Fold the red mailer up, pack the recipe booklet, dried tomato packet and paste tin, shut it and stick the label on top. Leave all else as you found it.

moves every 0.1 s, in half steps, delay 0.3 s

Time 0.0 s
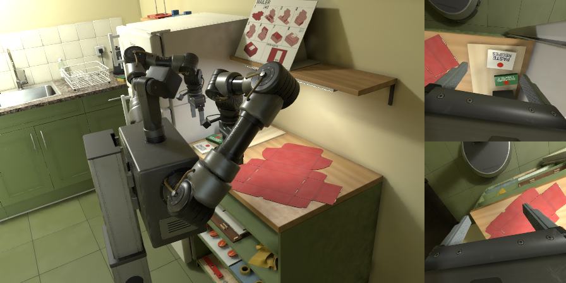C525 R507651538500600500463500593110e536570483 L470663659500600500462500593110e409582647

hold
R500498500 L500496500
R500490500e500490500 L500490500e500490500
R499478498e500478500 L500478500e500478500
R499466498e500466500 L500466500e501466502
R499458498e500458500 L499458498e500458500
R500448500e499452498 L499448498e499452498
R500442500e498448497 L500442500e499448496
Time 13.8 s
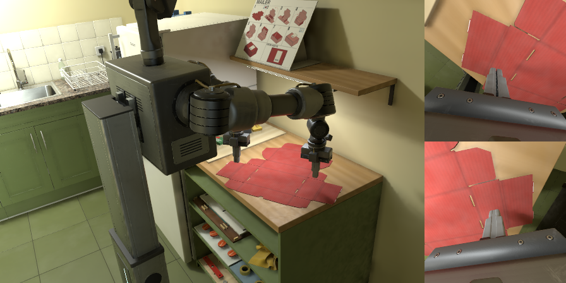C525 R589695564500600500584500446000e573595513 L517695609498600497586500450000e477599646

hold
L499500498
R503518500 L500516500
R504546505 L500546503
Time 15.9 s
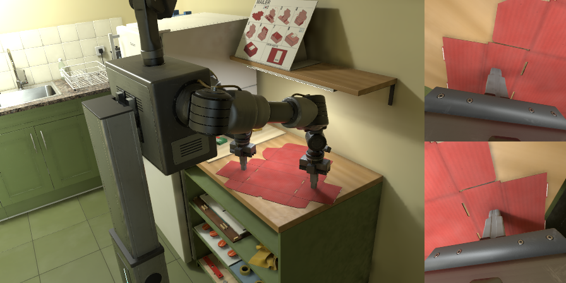C525 R585707563500600500580500440000e570605513 L519707611500600500580500440000e477606643

R452504473501522502500 L496506525501524502500
R451504474498522501500 L495506524501522502500
R450504473498522501500 L497506522500522500500
R453504478498522501500 L497506520500520500500
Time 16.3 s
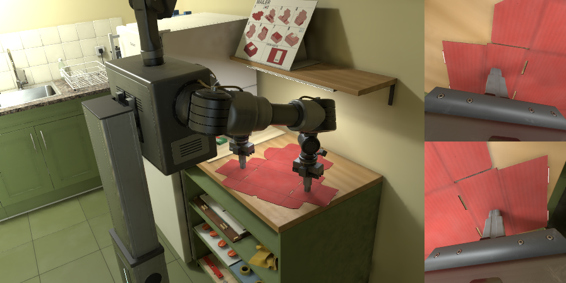C525 R577707558501600501571500430000e574606505 L519707615501600499571499429000e476605645

R456504481500520503500 L499506518500520500500
R461504484498516501500 L499506516501516502500
R469504486500512500500 L500506513501514502500
R480504493500508500500
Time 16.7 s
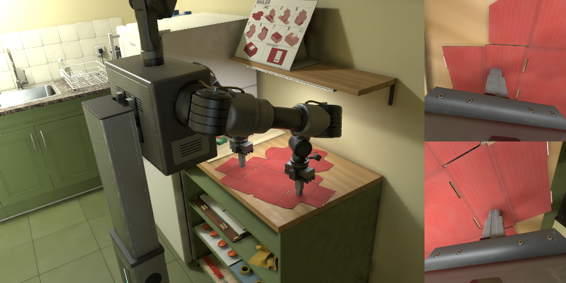C525 R568707553500600500560500420000e576608501 L518707618500600499560499420000e475604646

R492502496 L500504507500504500500
R504492499 L501492512
R519478498 L506480521
R550466503e515462494 L520468543
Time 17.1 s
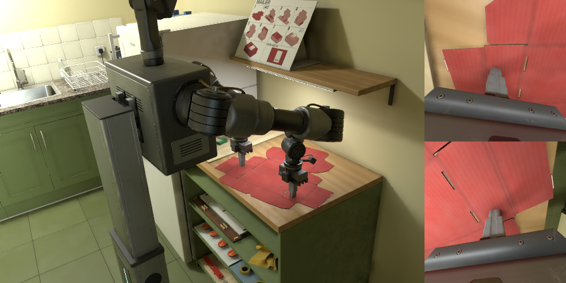C525 R563707551501600501554500416000e576609499 L518707620500600500553500415000e475603646

R570468503 L533468560
R560478503 L527478550
L514492522
hold
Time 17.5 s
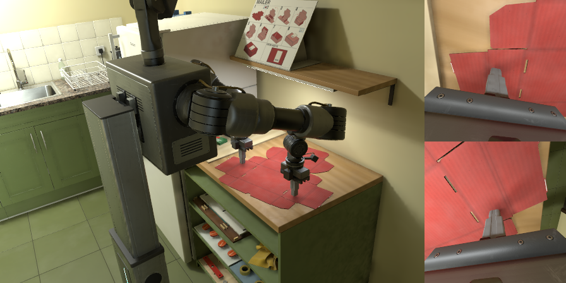C525 R568703551500600500554500416000e578604498 L520703625500600499553499415000e475599647

hold
hold
hold
R494518509 L498516477
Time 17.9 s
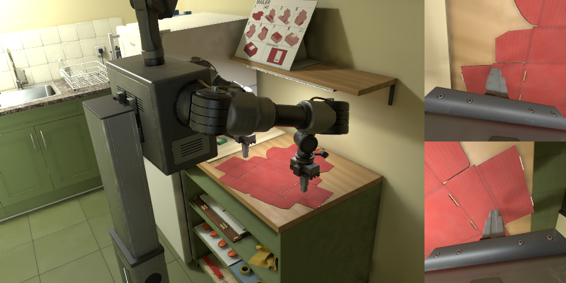C525 R574701551500600500554500416000e579603498 L523702630500600499553500415000e475598647

R489534518 L496532455
R489540516 L496538458e514524482
R495530506 L498530481
R492518496 L499516498
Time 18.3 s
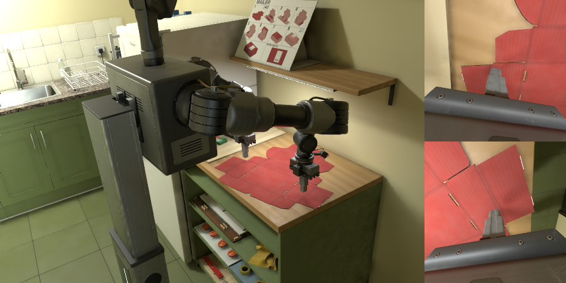C525 R573703552500600500554500416000e577605500 L523703628500600499553500415000e476600646

R484508489
R474508485 L500508500
R468508481 L501508502
R462508479
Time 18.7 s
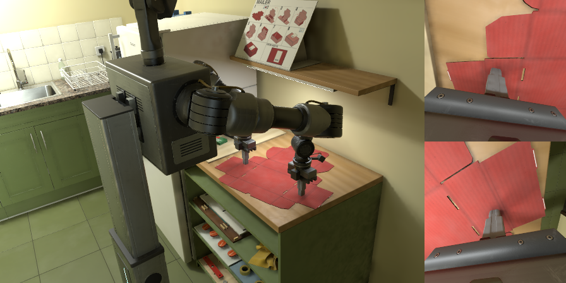C525 R572707553501600501554500416000e576607501 L523707624500600500553500415000e478602644

R460508477 L501508504
R458508477
R458508477
R463508480 L502508503
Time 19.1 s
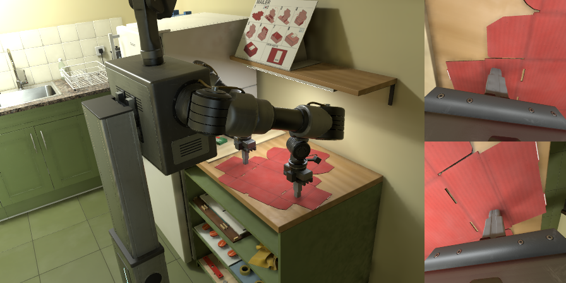C525 R566707550501600501554500416000e577608498 L523707624500600500553500415000e478602644

R464508482
R468508484
R474508489
R481508492
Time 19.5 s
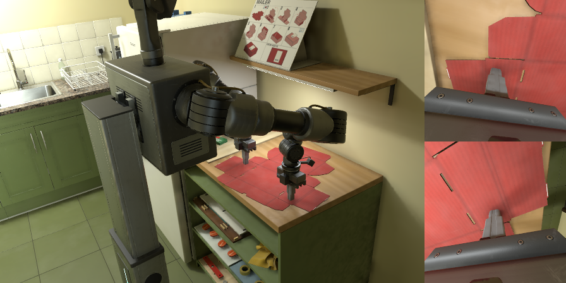C525 R559707546501600501554500416000e577609496 L523707624500600499553500415000e478602644

hold
hold
hold
R506496501
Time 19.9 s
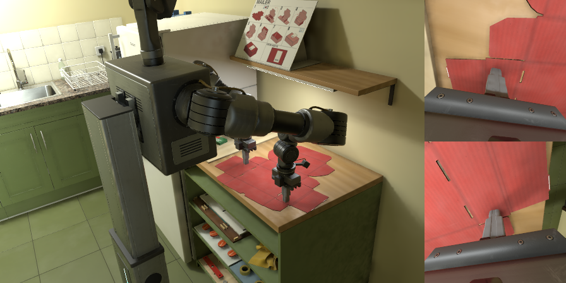C525 R555707544501600501554500416000e577610495 L523707624500600500553500415000e478602644

R516486505
R542482513
R563484520
R574490522
R576492525
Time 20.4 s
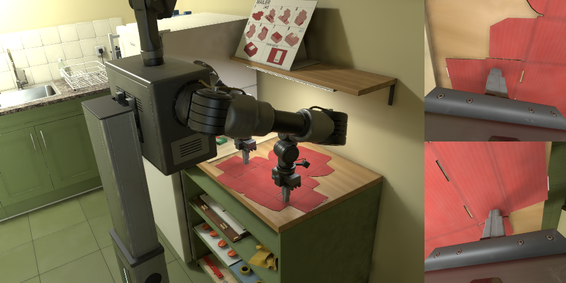C525 R557706545500600500554500416000e578608495 L523707624500600500553500415000e478602644

R590494533
R601498542
R610506550
R605512554500500500500
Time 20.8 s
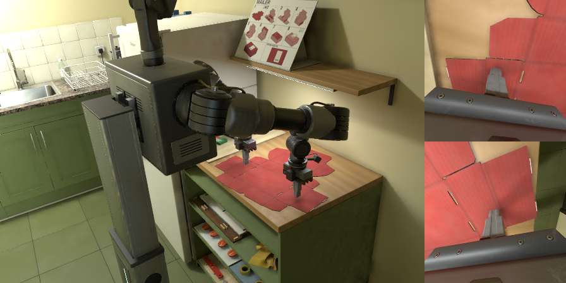C525 R570704549500600500554500416000e578605497 L523707624500600500553500415000e478602644

R574520542
R541522524
R510520507
R495512496
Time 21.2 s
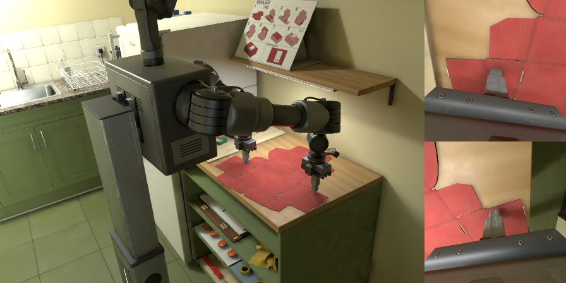C525 R590705558499600500554501416000e572605510 L523707624500600500553500415000e478602644

R482508483
R474504475
R470502470
R467502470
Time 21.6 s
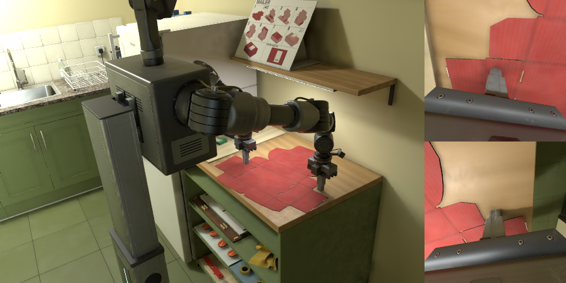C525 R592708559500600500554500416000e571607510 L523707624500600499553499415000e478602644

R467502470
R467502472e518494467
R472502476
R478502481
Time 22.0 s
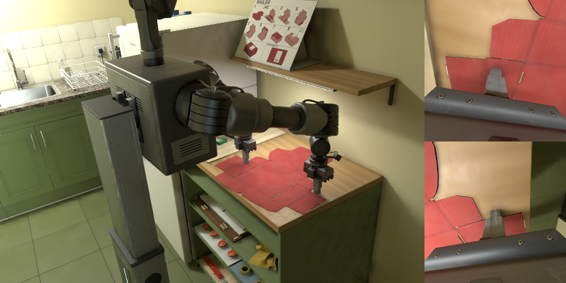C525 R587708554500600500554500416000e576607501 L523707624500600500553500415000e478602644

R487502490
R495500496 L500506500
R502498503 L502494503
R509492508 L507484512
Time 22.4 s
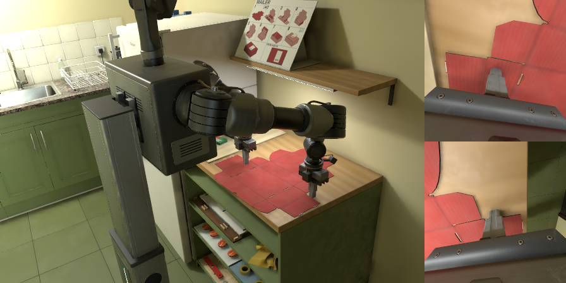C525 R582708549500600501554500416000e578606497 L523707624500600500553500415000e478602644

R516488515 L520478550
R518488517 L532480579
R512492513 L526488568
R506496508
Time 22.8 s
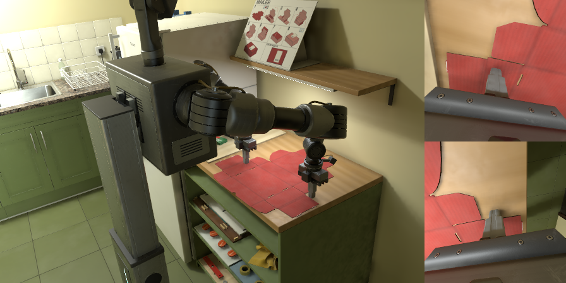C525 R582707550500600500554500416000e578605498 L524706626500600499553500415000e478600645

hold
L499498498
hold
hold
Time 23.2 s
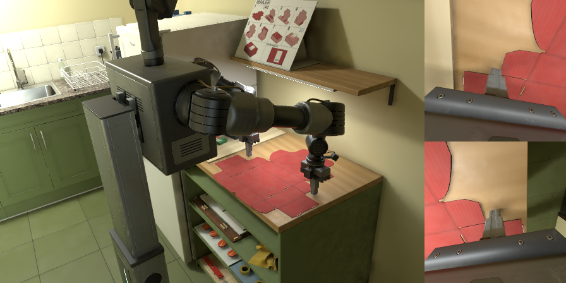C525 R584706552500600500554500416000e577605500 L528704636500600499553499415000e479599645

R503502508 L509512516
R506506515 L518524527
R506514515 L515530524
R505518506 L508526511
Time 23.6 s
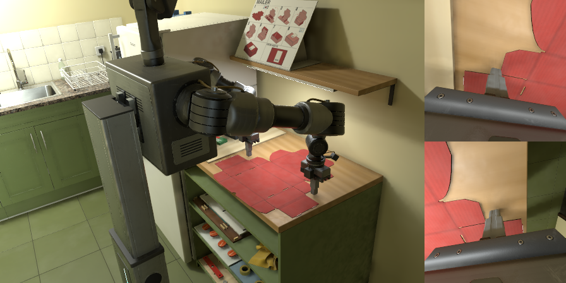C525 R584706552500600500554500416000e577605501 L528703636500600499553500415000e479599644

R501514502 L502516503
hold
hold
R495504506 L507504492
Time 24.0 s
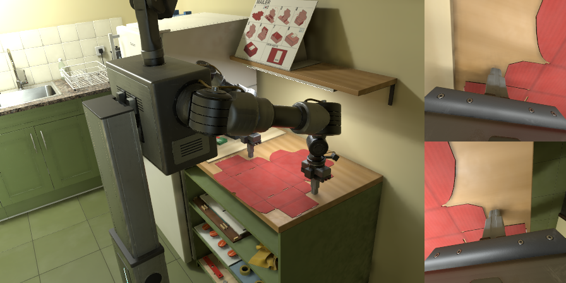C525 R585708554500600500554500416000e575606504 L530708640500600499553500415000e481602642

R490502513 L511502484
R486500521 L514502479
R486500518 L512502483
R492500513 L508500487
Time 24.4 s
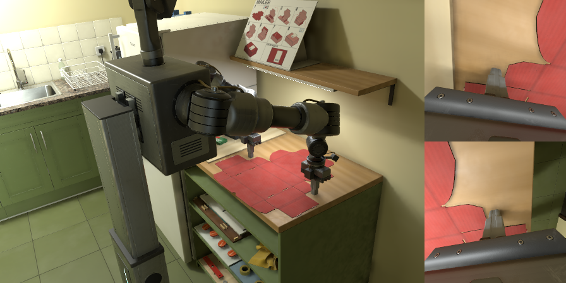C525 R585708555500600500554500416000e574607505 L531708640500600500553500415000e482602641

R496496508 L506498491
R496488508 L506488491
R494478509 L507478490
R493470510 L508470487
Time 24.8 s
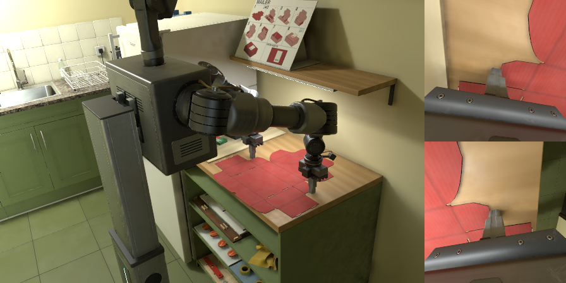C525 R584708557500600499554499416000e573607506 L532708637499600500554501416000e483603640

R490466513 L508466484
R488464517 L510466480
R486464521 L513466478
R485468524 L515470476
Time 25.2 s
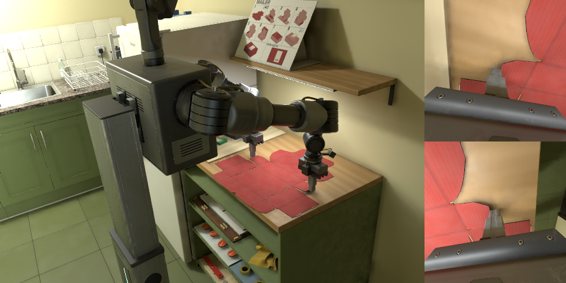C525 R583704557500600499554499416000e575604506 L532704637499600501554501416000e483600641

R486474521 L515474476
R498486504 L502486496
R511504482 L489502516
R520534470 L480534530
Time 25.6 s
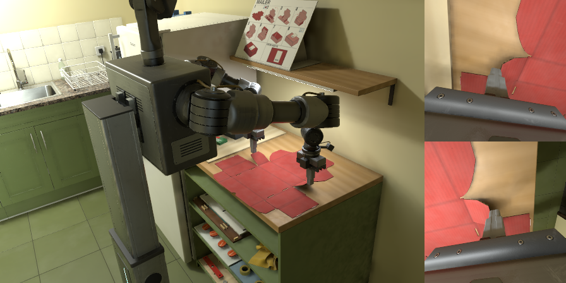C525 R581697560501600499554499416000e575600507 L534698634499600501554501416000e484596641

R518554471 L482554526
R504544492 L493546508
R492516513 L509516486499500498500
R478476534508500504500 L522476466492500493500
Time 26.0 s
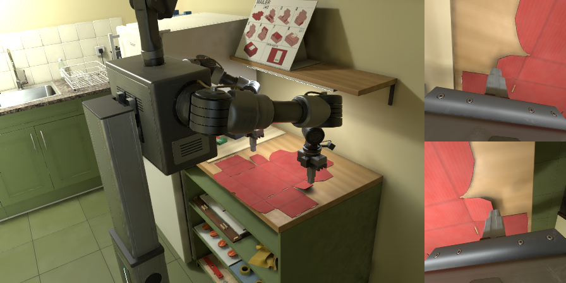C525 R583700557500600500554500416000e576603504 L532700637500600500553500415000e481598643

R473454540517500510500 L526452455484500489500e489472516
R460448563524498515500 L538448437476500485500e489474516
R449466576524498515500 L548466421476500485500
R445496584517498512500 L552498419483502490500
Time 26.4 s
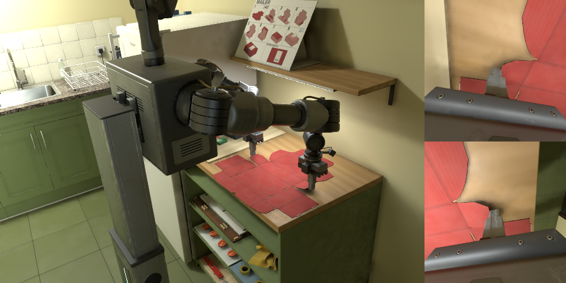C525 R582701558499600502554502416000e576602504 L533701636501600498554497416000e481598643

R458510574 L546510435
R472510549 L531510454
R486504518
hold
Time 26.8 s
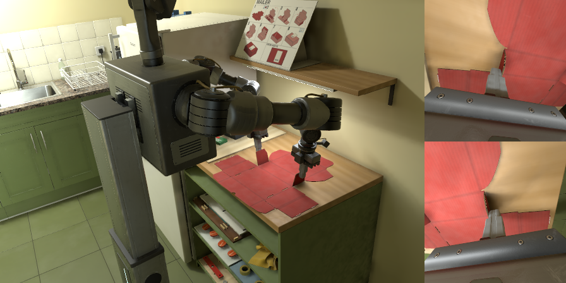C525 R574696572491599514554517417000e574603508 L542696622509599485553483417000e484598641

hold
hold
hold
R489524516 L510524487
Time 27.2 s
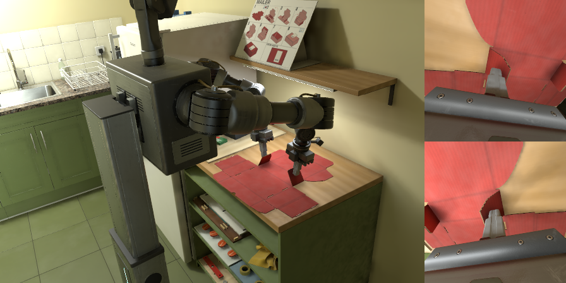C525 R571697576490598514554517417000e572603511 L544697618509598485552483417000e485598639

R482546526 L517546472
R480558527 L516558471
R494548515 L509548486
R496528505 L504530495
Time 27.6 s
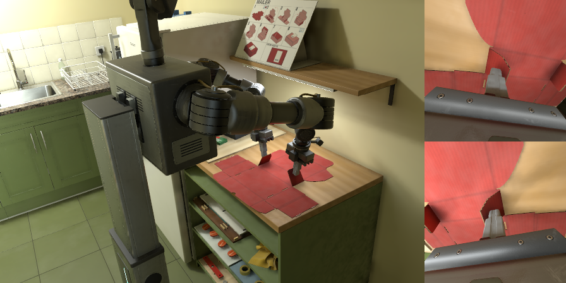C525 R570699577490598515554518417000e569606514 L545699617509598485552482417000e487601636

R498504501 L500506497
R494470499 L496472495
R488440491 L487440492
R473428460498502497500 L452428493503498500500
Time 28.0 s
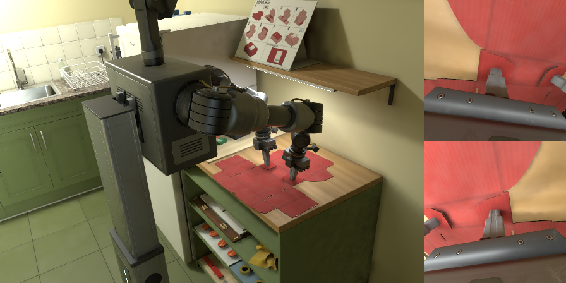C525 R568706580490598515554518417000e566609517 L547706614509598485552482417000e489605633

R455444424494500495500 L411444492505500504500
R455472414494500495500e540484437 L402472496506500505500
R467492422493500498500 L417492502506500505500
R478506431494500499500 L430506507e466492528
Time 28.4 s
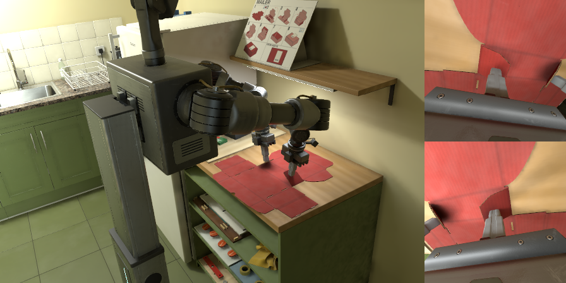C525 R565697576492599514553516417000e573604508 L542697613509599486553484417000e482598642

R482512436494500499500 L436510508504500505500e466494525
R480512440496500498500 L438510507
R474512439496500498500 L434512502505500504500
R474510439496500498500 L432512503505500504500
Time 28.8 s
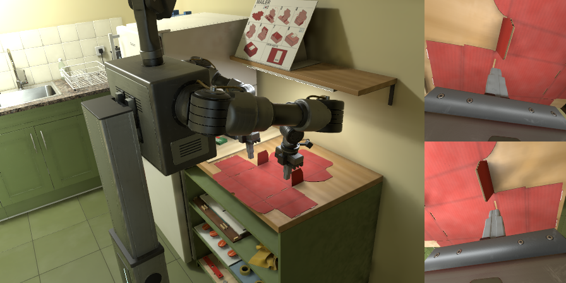C525 R559695561494599510554512417000e578603499 L526695613507599490553488416000e474596648

R474512439493500498500 L436512501
R476516441493500498500 L438514504502500503500
R477518442 L438518504505500504500
R477518442496500498500 L437518502505500504500
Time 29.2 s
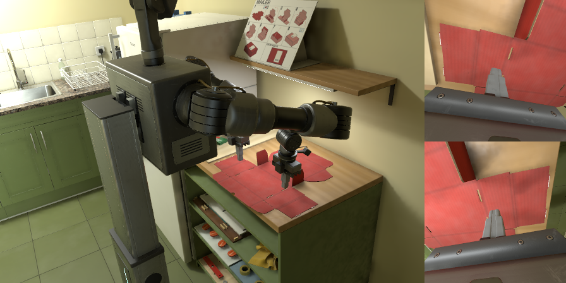C525 R554697550496600508554509416000e580605492 L513697614505600493554492416000e468598652

R474518439495500496500 L433520500505500504500
R462528429492500496500 L422526493505500504500
R454536425492500496500 L412536489506500505500
R457536442 L429536486505500504500
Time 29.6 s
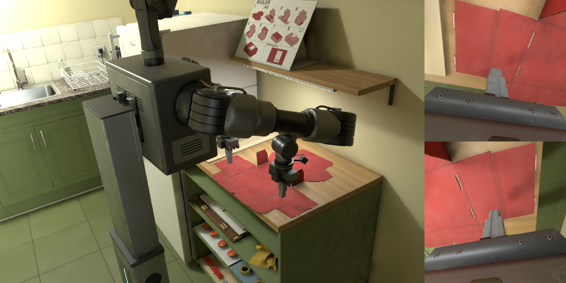C525 R550700538497600504554505416000e580609487 L501700614503600496554495416000e461600655

R470530467 L459530488
R487518490 L487518492
R498508497 L496508498
hold
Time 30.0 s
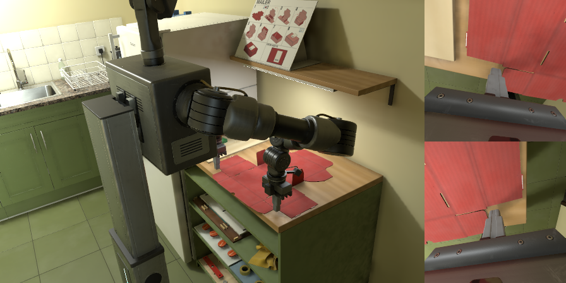C525 R542706526500600501554501416000e579615483 L487706612500600500554499416000e456606656

hold
hold
hold
R493502508 L504500492
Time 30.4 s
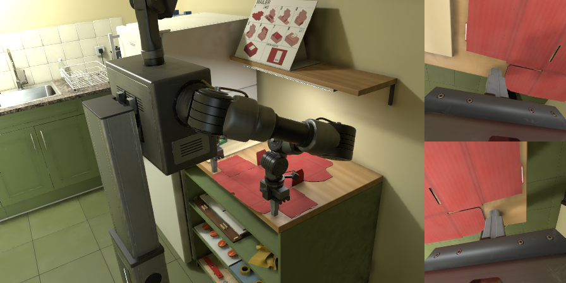C525 R541708526499600500554501416000e579615483 L486708612500600500554500416000e456607655

R486502515 L506502485
R484502519 L510502480e523500490
R489502518 L510502483
R492500513 L507500490
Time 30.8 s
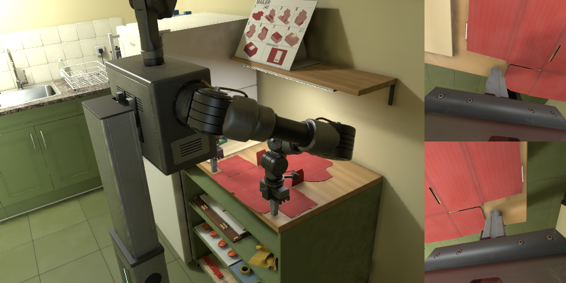C525 R541708526500600500554500416000e578616485 L486708611500600500554500416000e457607655

R495496506 L504496495
R496488508e502484513 L505488494
R496478508e508470517 L505478494
R496470511e510460523 L508470491
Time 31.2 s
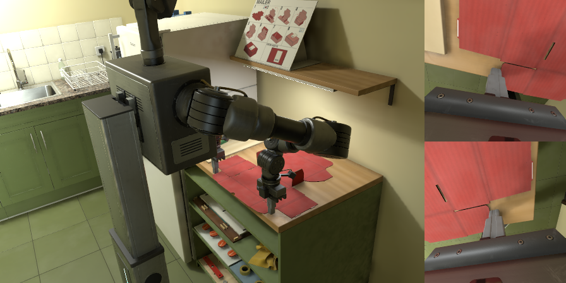C525 R539708529500600500554500416000e577616488 L487708609500600501554501416000e460607654

R492466513e507464522 L510466487
R492464516e504466525 L512466483
R490466520e502464529 L514466482
R490468523e499460536 L516468478
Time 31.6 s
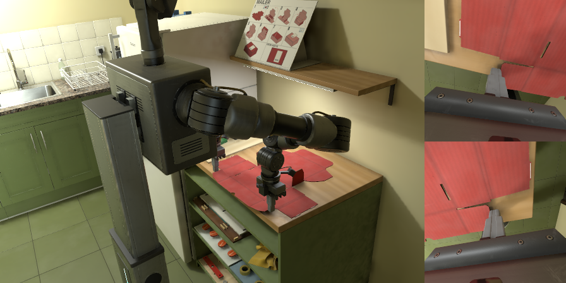C525 R539704529500600499554499416000e579610492 L488704609500600501554501416000e461604654

R490472523e498466531 L516474481
R501484504 L504486499
R514502482 L490502520
R523532468 L481532532
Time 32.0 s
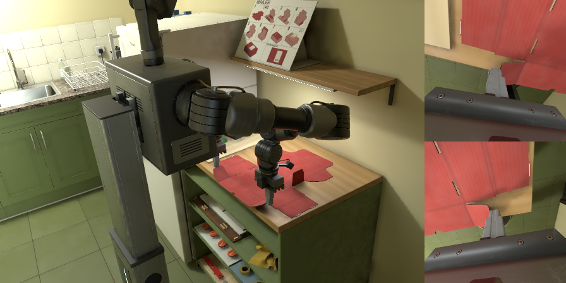C525 R537698532500600499554499416000e579603497 L489697606500600501554501416000e465600653

R518554471 L482554526
R503544490 L493546508
R491514514 L508516487499500498500
R478476534508500504500 L522478466491500494500
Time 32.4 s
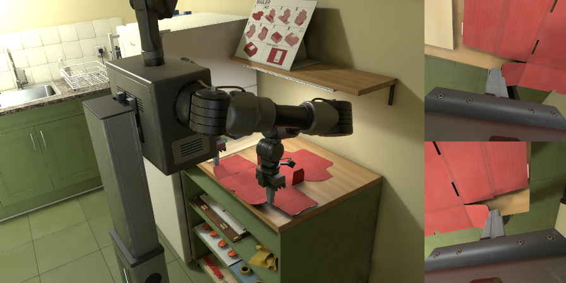C525 R539700529499600500554500416000e580606491 L488700609500600500554500416000e459603655

R472454543517500510500 L528454457484500489500
R461450562524500515500 L539448438478500484500
R451466574524500515500 L548464424476500485500e510494497
R447494582517500512500 L553494418482502489500
